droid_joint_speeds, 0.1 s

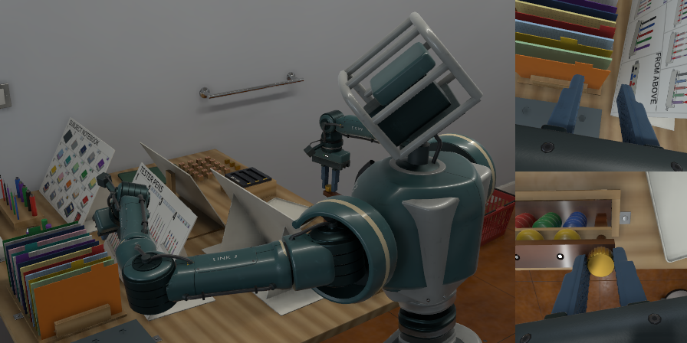R joints 82 51 -86 46 -92 85 88, 555 -501 181, 0 0 -100, 100 -6 0, 25. L joints 80 51 -78 89 67 -52 -155, 651 243 290, 68 -23 -70, -31 -95 1, 35. Torso joints 491. Base. Camera -472 1038 994, 60 -70 -38, -76 -65 -1

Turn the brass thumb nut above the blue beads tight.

[0.20, -0.03, -0.45, -0.06, 0.29, -0.09, 2.00, 0.79, 0.00, -0.01, 0.00, -0.01, 0.00, 0.00, 0.00, 0.68, -0.002, 0.000, 0.000, 0.00]
